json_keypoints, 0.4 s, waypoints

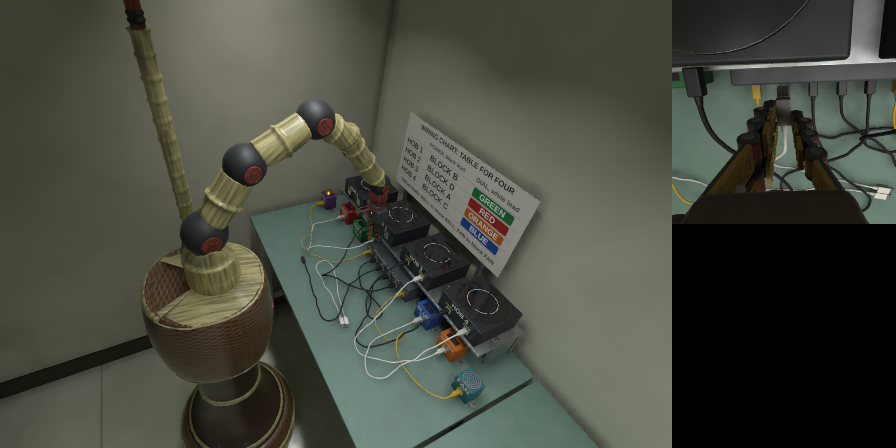R 666 177 171, 8 1 -100, 15 -99 0, 15. Base. Camera 124 -779 1164, 27 71 -65, 95 -30 7
{"arm": {"points": [656.6, 175.8, 290.6, 663.2, 194.6, 171.0, 668.3, 160.0, 170.9]}, "base": [0.0, 0.0, 0.000]}

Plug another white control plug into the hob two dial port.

{"arm": {"points": [669.9, 178.9, 291.3, 678.7, 190.0, 171.7, 681.5, 170.1, 171.8]}, "base": [0.1, 0.0, 0.000]}
